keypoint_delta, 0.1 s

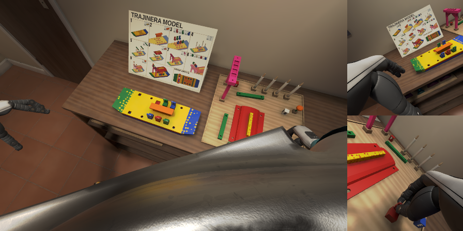R 474 624 199, 1 100 5, 14 -5 99, 1, tips 15 39 124, 21 55 125, 4 55 125. L -415 417 173, 29 96 -8, -27 0 -96, 96, tips 15 12 123, 21 -106 124, 4 -106 125. Base. Head -17 63. Camera 680, 0 89 45, 100 0 0

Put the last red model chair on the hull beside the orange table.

R494467503502500506500500497t501512496i499492497m500496498 L500500500500500500500500500 B500500500 E501499
